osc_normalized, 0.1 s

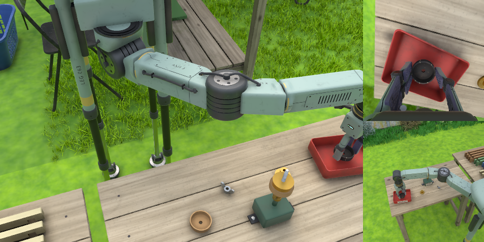R 601 555 45, 0 0 -100, 30 -95 0, 51. Base. Camera 1067 -59 808, -66 19 -72, 27 96 0

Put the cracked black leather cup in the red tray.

[0.000, -0.001, -0.032, 0.000, 0.000, 0.000, 0.19, 0.000, 0.000, 0.000]
